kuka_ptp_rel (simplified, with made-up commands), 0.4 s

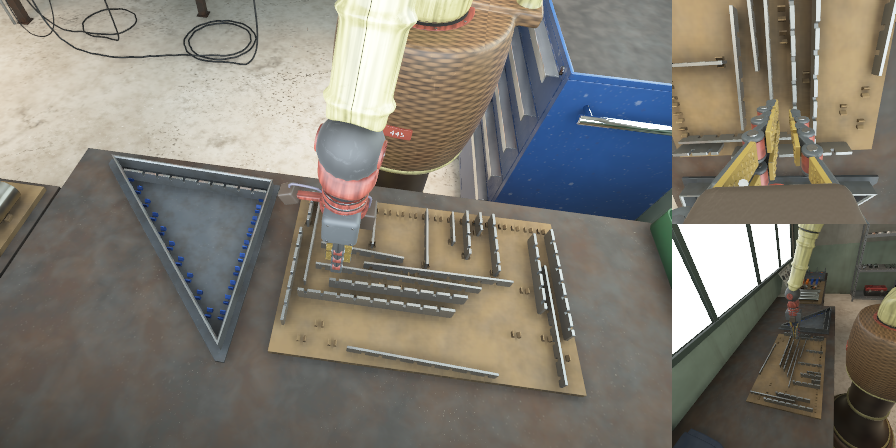R joints 5 23 45 93 -2 18 -100, 513 -47 91, 0 -1 -100, 99 12 0, 12. Torso joints 388. Camera 856 15 714, -55 -11 -83, -26 97 4

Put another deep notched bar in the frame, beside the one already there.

PTP_REL {A1 -7.68, A2 2.93, A3 -1.19, A4 -3.57, A5 -0.03, A6 1.80, A7 7.70}
